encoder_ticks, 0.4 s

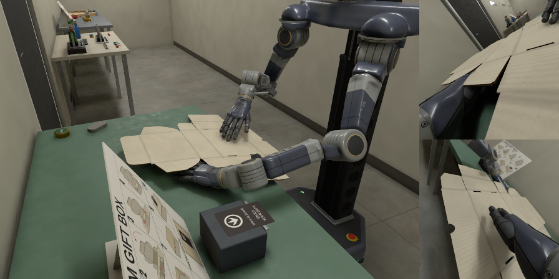R joints 74 29 -104 120 29 -64 2, 396 -59 773, 10 9 -99, 74 65 14, 28, tips 56 104 74, 27 143 97, 4 151 106, -18 144 97, -39 120 89. L joints 28 48 -40 43 88 -63 -78, 646 156 737, 18 -36 -92, -50 77 -39, 29, tips 55 -104 74, 27 -143 97, 5 -153 102, -18 -145 98, -39 -121 88. Torso joints 486. Base. Camera 900 875 1328, -33 -82 -48, -93 38 -2
2892,2381,859,3415,2372,1316,2070,28,56,104,74,27,143,97,4,151,106,-18,144,97,-39,120,89,2368,2596,1597,2536,3049,1336,1166,29,55,-104,74,27,-143,97,5,-153,102,-18,-145,98,-39,-121,88,486,0,0,2048

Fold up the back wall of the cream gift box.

2877,2272,810,3326,2167,1409,2176,28,56,104,74,27,143,97,4,153,101,-18,145,97,-40,123,85,2379,2575,1598,2560,3047,1335,1170,29,55,-104,75,27,-143,97,5,-153,102,-18,-145,98,-40,-123,85,486,0,0,2048
